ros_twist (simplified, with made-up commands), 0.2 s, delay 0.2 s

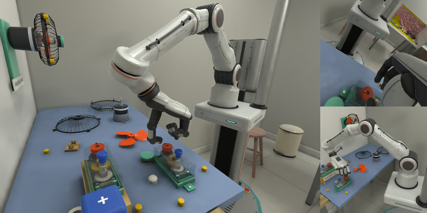R 581 44 895, -2 2 -100, -94 35 3, 27, tips 23 33 155, 23 100 157, 9 62 106, -14 57 94, -31 55 84. Base. Camera 975 368 1176, -70 -66 -29, -69 72 4

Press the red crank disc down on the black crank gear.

twist: {linear: {x: 0.000, y: -0.002, z: -0.058}, angular: {x: 0.00, y: 0.00, z: 0.00}}
gripper: {position: 0.022}
thumb: {thumb_x: 0.002, thumb_y: 0.028, thumb_z: -0.002}
index: {index_x: 0.000, index_y: -0.016, index_z: 0.000}
middle: {middle_x: 0.000, middle_y: 0.000, middle_z: 0.000}
ring: {ring_x: 0.000, ring_y: 0.000, ring_z: 0.000}
little: {little_x: 0.000, little_y: 0.000, little_z: 0.000}
cmd_vel: {linear: {x: 0.000, y: 0.000}, angular: {z: 0.00}}
